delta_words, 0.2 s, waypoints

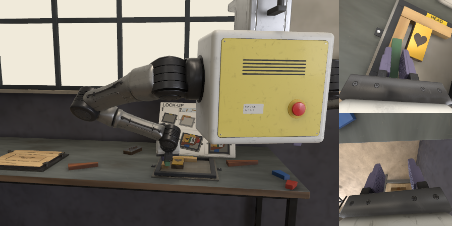R 587 314 1189, -10 99 0, -4 0 100, 49. L -11 362 1103, -9 68 73, 99 0 13, 19. Base. Camera 1288, 0 15 99, 100 -1 0

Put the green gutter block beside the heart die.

R left 1 L right 82 down 2 away 49 cw 9 close 19 B500500499
